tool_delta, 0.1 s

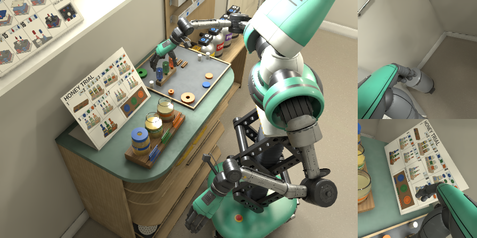R -74 1060 1287, -1 100 0, -97 -1 -25, 86, tips 15 -3 124, 24 97 126, 6 98 125, -10 40 66, -21 39 59. L 71 1113 550, 1 100 -1, 79 0 61, 96, tips 15 12 123, 21 -106 124, 4 -106 125, -12 -107 122, -28 -104 102. Base. Camera 2083, 0 74 67, 100 1 0

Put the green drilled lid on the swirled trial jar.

R472508510500500498493t501507501i500497501m500498500r500500500l500500500 L500500500 B500500500
